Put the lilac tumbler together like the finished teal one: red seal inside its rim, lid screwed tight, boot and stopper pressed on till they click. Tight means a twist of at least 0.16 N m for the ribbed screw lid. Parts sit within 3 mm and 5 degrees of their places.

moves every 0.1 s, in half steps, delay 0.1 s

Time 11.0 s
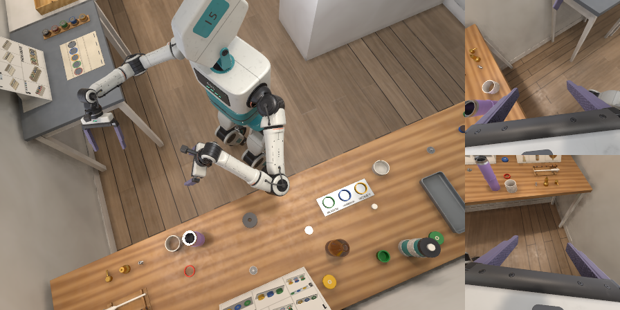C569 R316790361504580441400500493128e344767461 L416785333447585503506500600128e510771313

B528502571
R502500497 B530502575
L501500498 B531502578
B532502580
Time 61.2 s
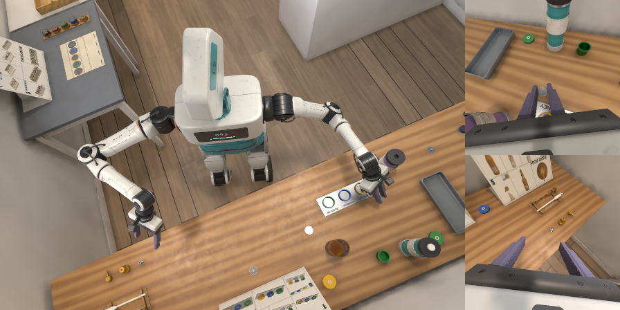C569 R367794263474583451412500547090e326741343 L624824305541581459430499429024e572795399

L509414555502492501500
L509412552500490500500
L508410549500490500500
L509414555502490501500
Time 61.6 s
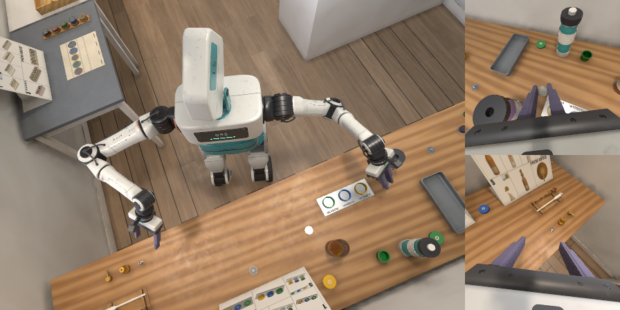C569 R367794263474583451412500547090e326741343 L626802318544581461435499424024e575790403

L512424566502490501500e517468517
L517442580502490501500e508468542
L521460590500492500500e495470560
L521480590500492500500e482484561
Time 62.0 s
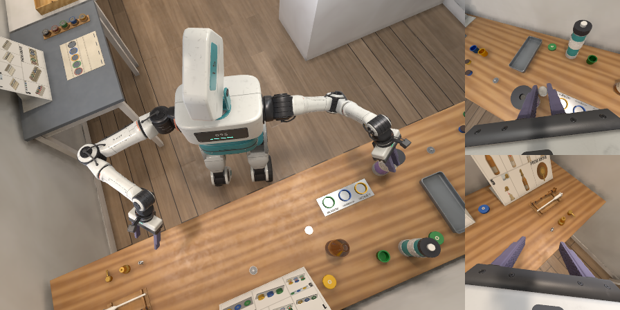C569 R367794263474583451412500547090e326741343 L629790332546582464440499420024e577785407

L520498584501492498500e474504547
L514516555501494498500
L506526525502496501500
L503520507
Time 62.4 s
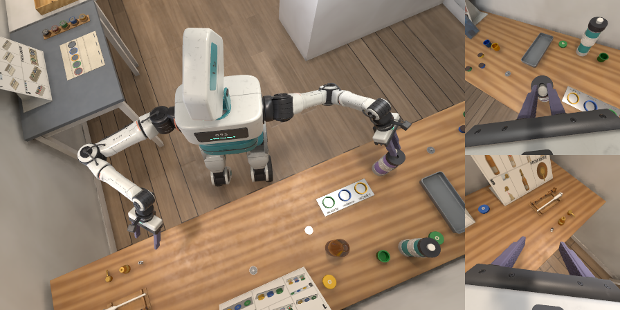C569 R367794263474583451412500547090e326741343 L633790347548581466444499417024e572785417

hold
hold
hold
L512502491
L522506483
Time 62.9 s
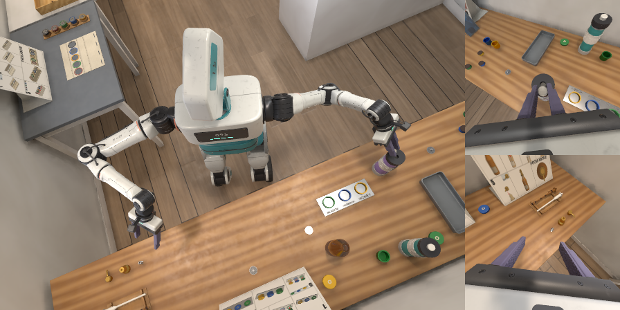C569 R367794263474583451412500547090e326741343 L633792347547582467444499417024e571786418

L525508482499500497500
L520508486
L512508491
L505512496
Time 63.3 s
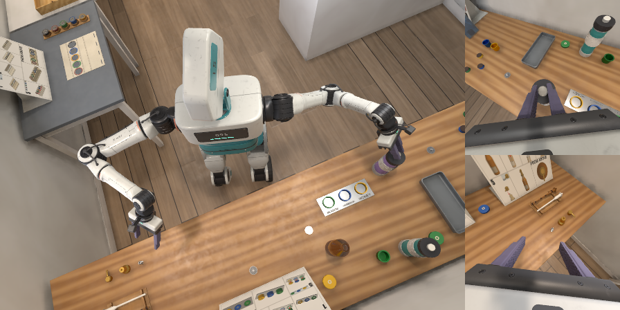C569 R367794263474583451412500547090e326741343 L638794344548581467444500417024e573785416

L501514498
L500514500
L499514502
L500514500
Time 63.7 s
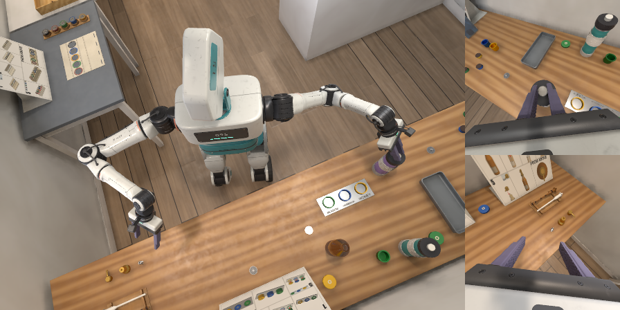C569 R367794263474583451412500547090e326741343 L638796343548581467444500417024e572786417

L500514500
L500512500
L500508500
L500504500
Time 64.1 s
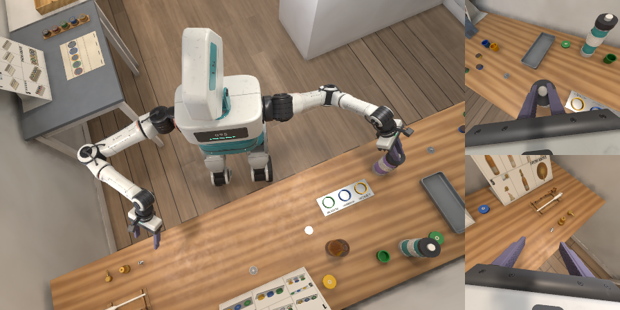C569 R367794263474583451412500547090e326741343 L638797343549580467444500417024e572786417

L500502500
hold
hold
L500502500501500503520
hold
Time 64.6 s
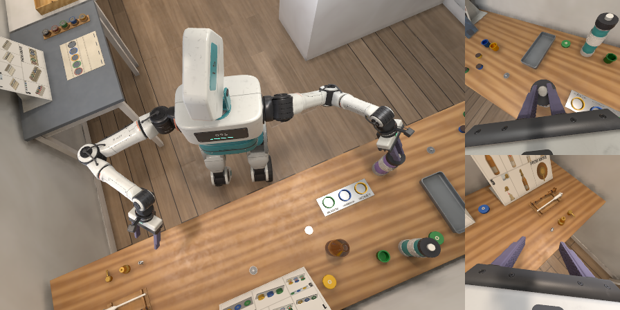C569 R367794263474583451412500547090e326741343 L638797343549581467444500417024e572786417

hold
hold
hold
hold
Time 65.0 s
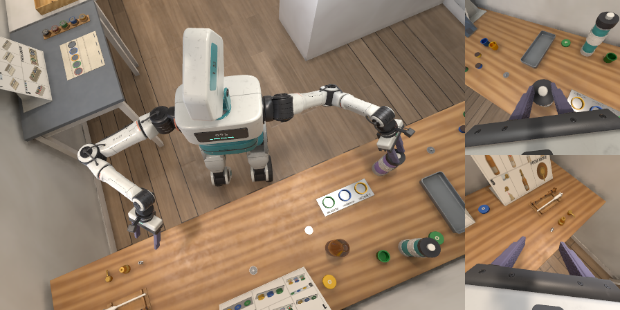C569 R367794263474583451412500547090e326741343 L638797343548582467444500417044e572786417

L500488500
L500470500
L499452502500500500540
L500434500500500500540
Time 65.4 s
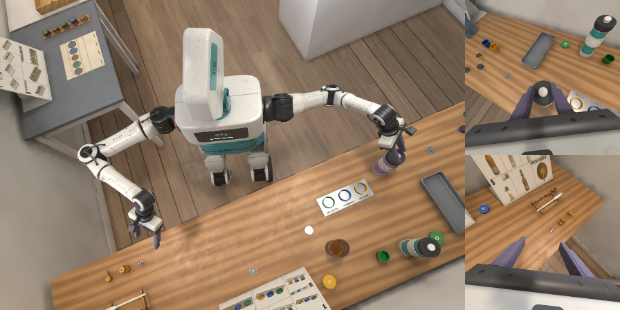C569 R367794263474583451412500547090e326741343 L638793343548582467444499417044e574785416

L500434500500500500540
L500448500500500500540e521470489
L500468500500500500540e512476500
L500488500500500500540e505486503
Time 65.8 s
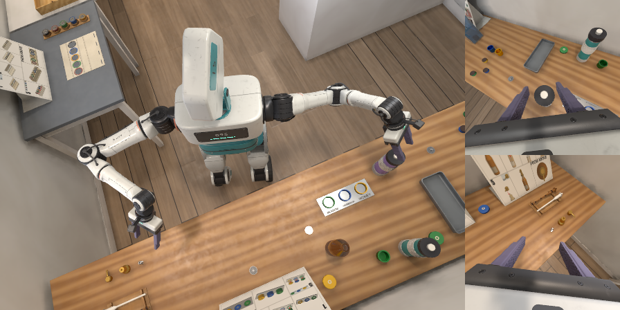C569 R367794263474583451412500547090e326741343 L638780343548582467444499417090e579777413

L500498500500500500530
hold
hold
hold
